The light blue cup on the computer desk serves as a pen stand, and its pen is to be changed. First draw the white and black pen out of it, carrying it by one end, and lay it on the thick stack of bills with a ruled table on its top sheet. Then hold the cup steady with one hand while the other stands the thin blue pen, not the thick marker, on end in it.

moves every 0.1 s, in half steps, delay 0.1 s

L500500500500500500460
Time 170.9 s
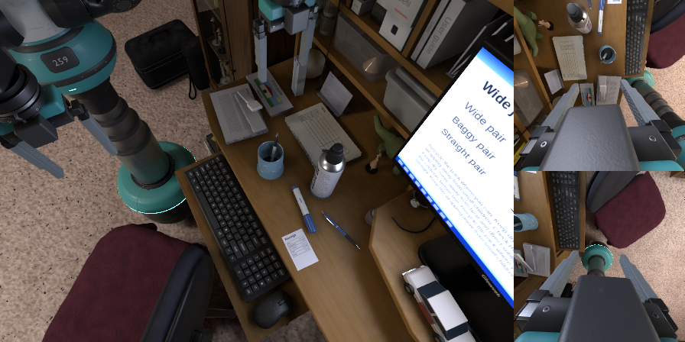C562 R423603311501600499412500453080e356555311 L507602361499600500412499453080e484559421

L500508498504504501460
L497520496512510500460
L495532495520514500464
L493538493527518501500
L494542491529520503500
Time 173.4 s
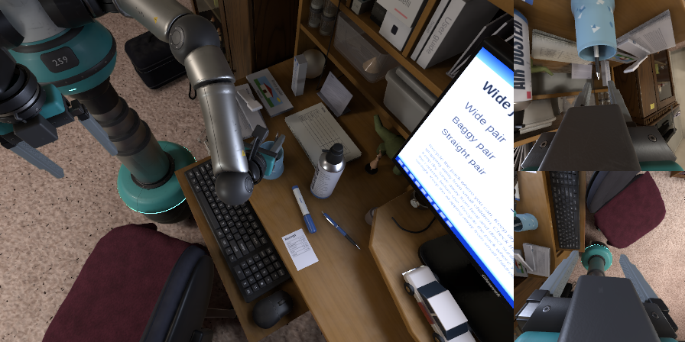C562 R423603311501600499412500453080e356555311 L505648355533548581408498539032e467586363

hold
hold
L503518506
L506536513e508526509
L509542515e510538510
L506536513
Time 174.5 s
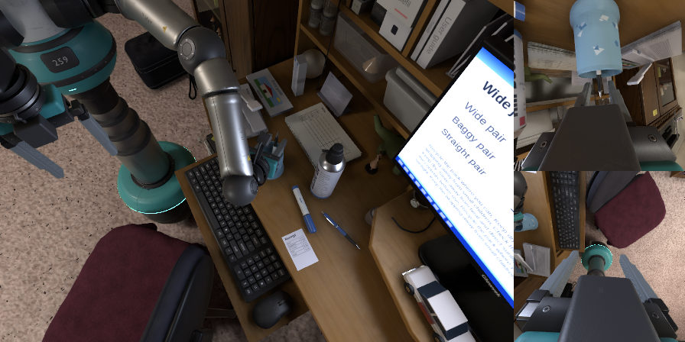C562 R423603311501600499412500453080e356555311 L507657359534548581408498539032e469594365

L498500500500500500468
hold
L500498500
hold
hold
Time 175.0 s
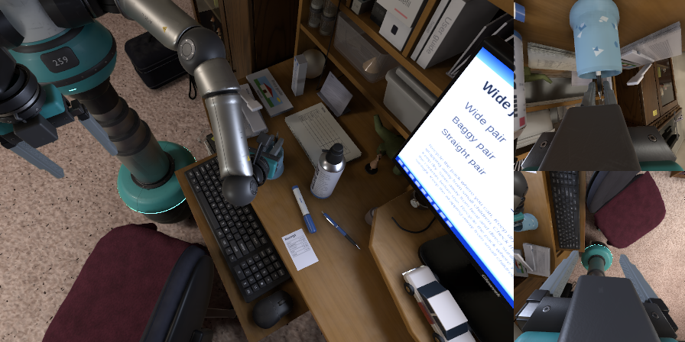C562 R423603311501600499412500453080e356555311 L506657359534548581408498539010e469594365

hold
hold
hold
L506474509
L510446521496498503500
L507432527485494507500
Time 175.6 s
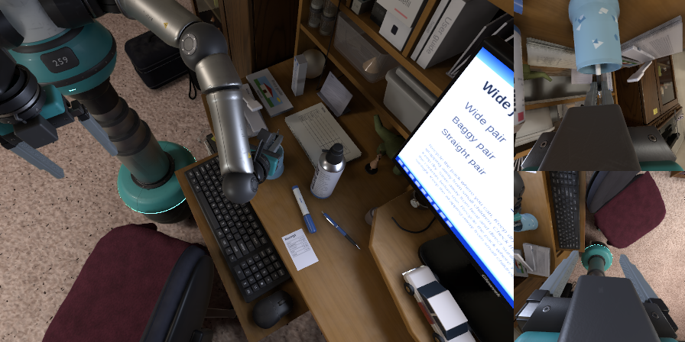C562 R423603311501600499412500453080e356555311 L507653360534548581408498539007e470592366

L503434530476490511500
L503440530470488512500e541424582
L510448531467488510500e536440585
L520462531467488508500
L532478533469486506500
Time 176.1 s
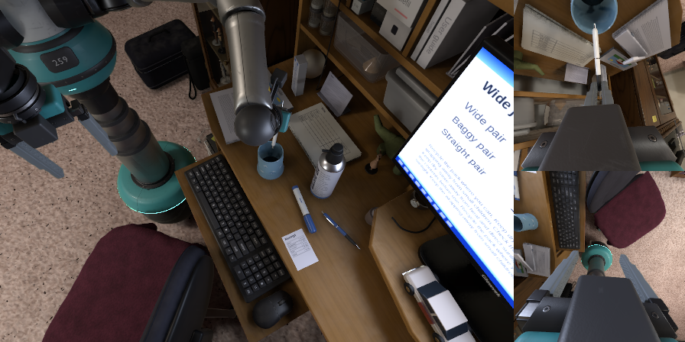C562 R423603311501600500412501453080e356555311 L510637368520573566405499530007e484571391

L545496534469484506500
L551512533468484504500
L552528531470482501500
L552540527469482499500
L547552526469482499500
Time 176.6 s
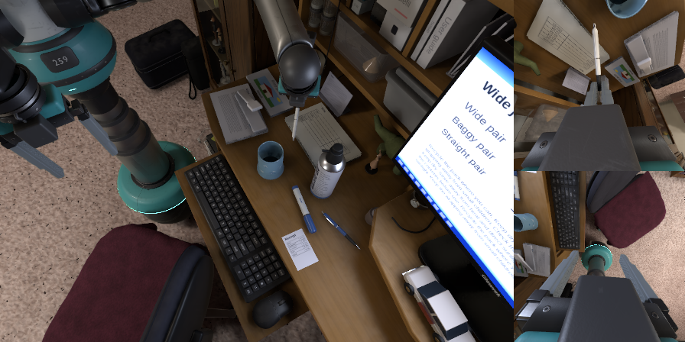C562 R423603311501600499412501453080e356555311 L521640376510588546401503516007e488572407

L543558525469480499500e508540553
L537562524470478501500e507546548
L533564523472478501500
L530562519471478499500
L528560517471478499500
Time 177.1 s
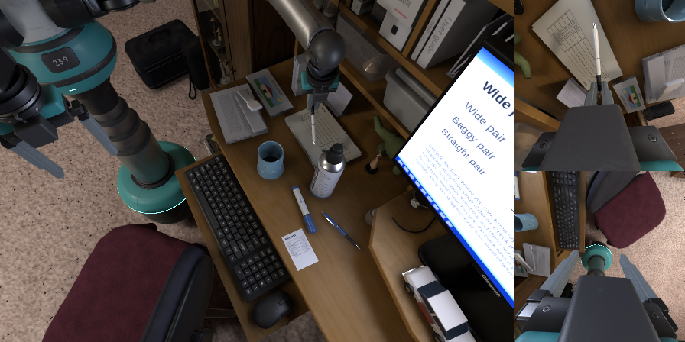C562 R423603311501600499412501453080e356555311 L532656383502598522400504495007e489582420

L527560515471478499500
L525556512471478499500
L518546507477482498500
L511534502484486499500
L506518501490492500500
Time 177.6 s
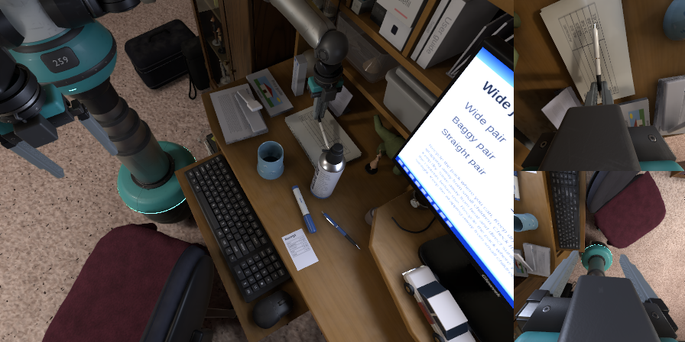C562 R423603311501600499412500453080e356555311 L538670386501600498403501475007e489588428

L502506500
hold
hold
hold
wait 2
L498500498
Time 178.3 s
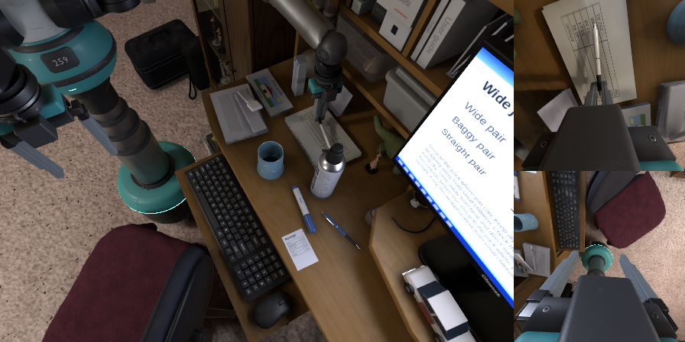C562 R423603311501600499412500453080e356555311 L538672386501600495404500473007e488589428

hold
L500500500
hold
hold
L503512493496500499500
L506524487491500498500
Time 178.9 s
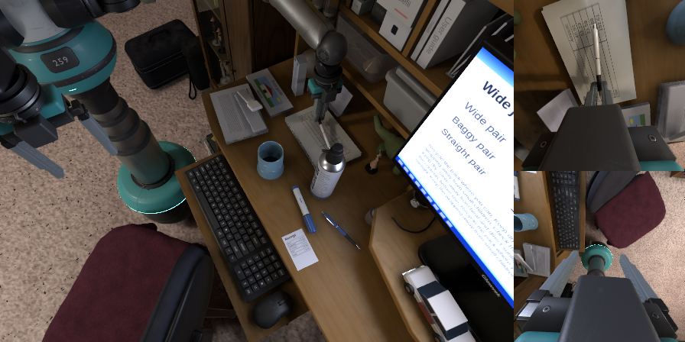C562 R423603311501600499412500453080e356555311 L538672386502600495404500473007e488589429

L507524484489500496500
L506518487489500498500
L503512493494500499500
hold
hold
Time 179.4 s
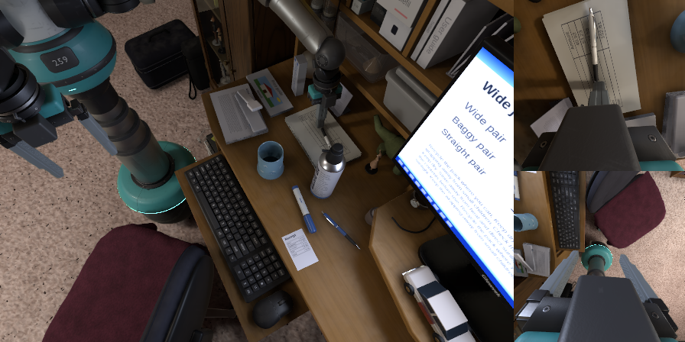C562 R423603311501600499412501453080e356555311 L539677383504599487404500473000e489591428

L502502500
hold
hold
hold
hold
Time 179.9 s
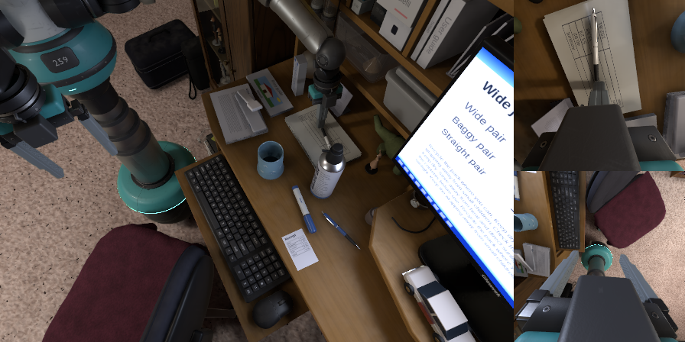C562 R423603311501600499412500453080e356555311 L540677383504599487404500473000e489591428

L499484492500494498500
L496466480497486496500
L491460453493476495500
L483466428490468492540
L472470412490466488540
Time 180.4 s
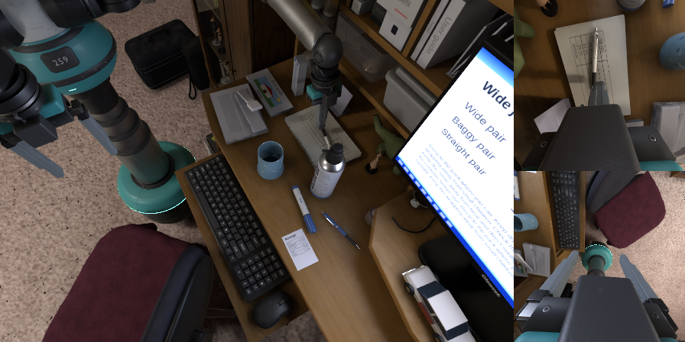C562 R423603311501600499412500453080e356555311 L537669373510598484410502457000e488588429

L463472407489466486540
L454474407487466486539
L449478412485468486500
L447482412485468484500
L447486410485468482500e502488447
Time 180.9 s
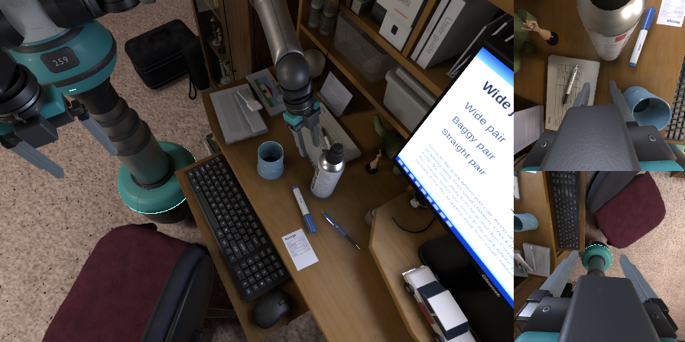C562 R423603311501600499412500453080e356555311 L527663351527594480425507434040e489587425

L453494409483468483500e503490426
L465500407483470483500
L483510408484472481500
L503512406482472479500
L527516416482472479500
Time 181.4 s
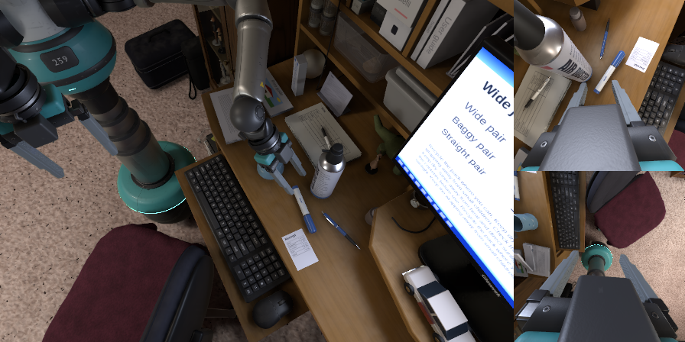C562 R423603311501600499412500453080e356555311 L518663326549584477447508415047e489586404

L548522428482474479500
L570526447482474477500e469536428
L577530468484476479500
L566530484487480482500
L546528498489484486500
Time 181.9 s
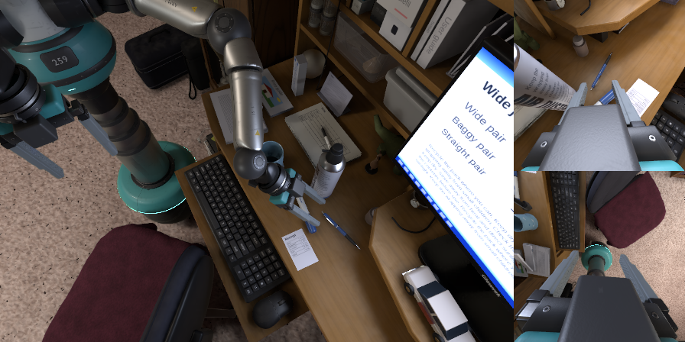C562 R423603311501600499412500453080e356555311 L533670311569569480470502405047e481596382

L525516502494490491500
hold
hold
hold
hold
hold
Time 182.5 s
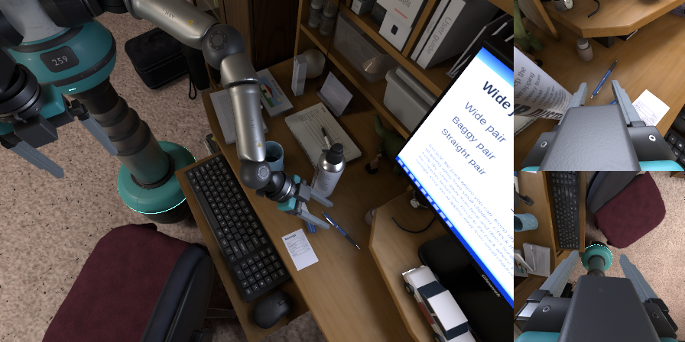C562 R423603311501600499412500453080e356555311 L538673311574564482476500403047e478601378

L502500502
L505500503
hold
hold
hold
L506516499
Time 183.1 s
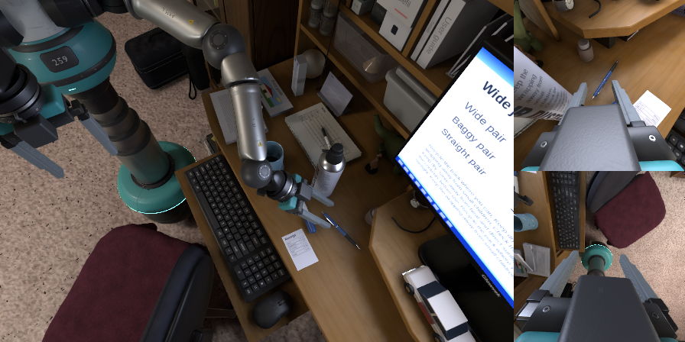C562 R423603311501600499412500453080e356555311 L538673311574564482476500403047e478601378

L512530498
L511534496
L509528496
L506520497
L504512499
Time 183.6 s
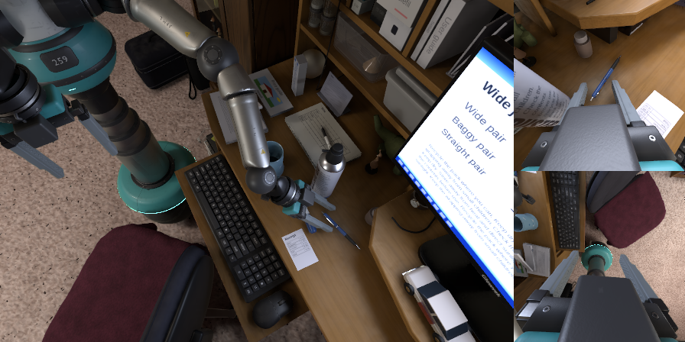C562 R423603311501600499412500453080e356555311 L541680311574564482476500403047e474607375

hold
L500502500
L500500500500500500460
L500500500500500500460
L500500500500500500460
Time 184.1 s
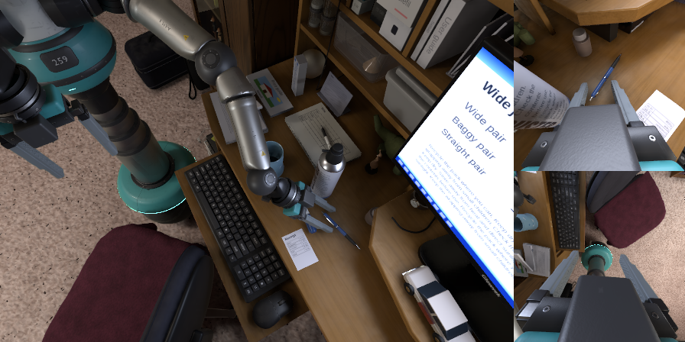C562 R423603311501600499412500453080e356555311 L541681310574564482476500403036e473608374

L500500500500500500464
hold
L500500500
hold
hold
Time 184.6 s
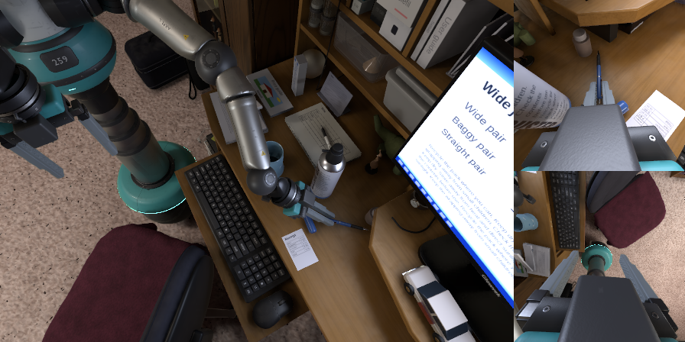C562 R423603311501600499412500453080e356555310 L541681310574564482476500403009e473608374

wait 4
L500502500
hold
hold
R516516509497494492500 L493484505500498510500
R534534518491486485500 L486464511500498520500
R545548526488480480500 L478446514499498531500
R552556529487478476500 L468442516500496535500e535440538
R556558530487476476500 L462442515499494537500e528446531
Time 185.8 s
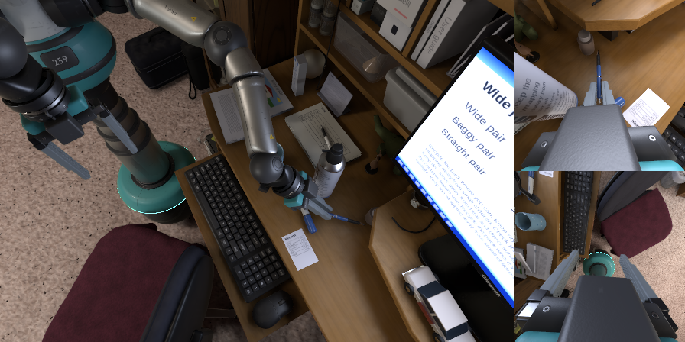C562 R432613316515599493419508442080e357559309 L536671313561578483478495403009e481598382

R557556532485476476500 L458444514501494538500e518456531
R557556534485476474500 L456446514501496538500e515464524
R555556533487476474500 L452448515501496536500e512468520
R555554533487476474500 L452450517501494536500
R557554532485476474500 L453450521501492536500
